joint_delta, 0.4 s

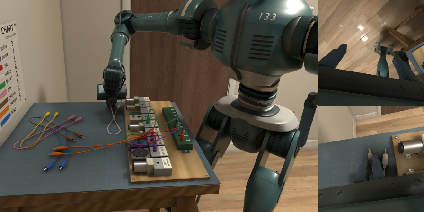R joints 71 81 -108 119 -121 99 -11, 235 -479 22, -34 -54 -77, -84 54 0, 10. L joints 101 74 -88 117 -82 99 -137, 379 334 227, 0 0 -100, 0 -100 0, 110. Torso joints 389. Base. Camera 862 368 444, -68 -63 -37, -69 72 5

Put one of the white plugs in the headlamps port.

R568529578546634566396490 B500500500
